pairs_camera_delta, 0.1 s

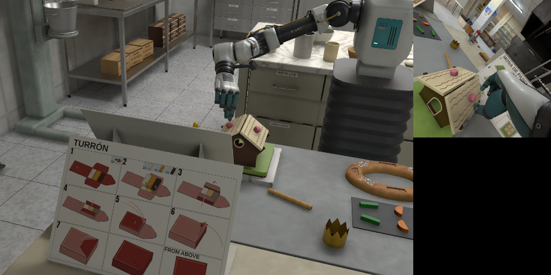R 70 -71 1352, -11 98 17, 16 19 -97, 21, tips 15 21 124, 15 72 125, 6 43 74, -10 41 64, -22 39 59. Base. Camera 730, 5 -89 -46

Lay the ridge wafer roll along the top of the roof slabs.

position x=-3 y=-10 z=-2 rotation rx=+0.1 ry=+0.0 rz=-0.1 grip=-1 thumb thumb_x=+0 thumb_y=+0 thumb_z=+0 index index_x=+0 index_y=+0 index_z=+0 middle middle_x=+0 middle_y=+0 middle_z=-1 ring ring_x=+0 ring_y=-1 ring_z=+1 little little_x=+1 little_y=+0 little_z=-1 | base forward=+0 left=+0 turn_left=+0.0
